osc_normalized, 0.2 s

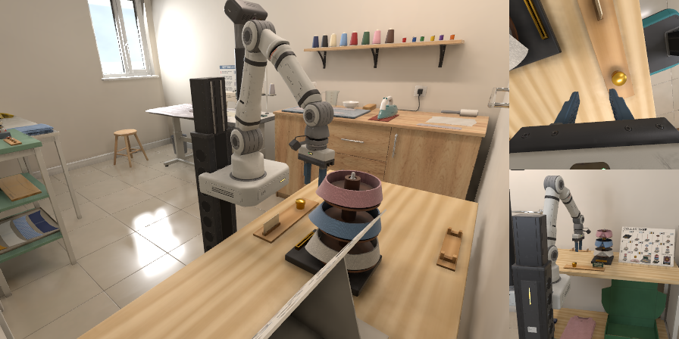R 432 -124 126, 0 0 -100, -95 30 0, 49. Base. Camera 774 -897 500, -56 74 -36, 80 59 -3

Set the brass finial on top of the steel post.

[-0.213, 0.071, -0.188, 0.000, 0.000, 0.000, 0.12, 0.000, 0.000, 0.000]
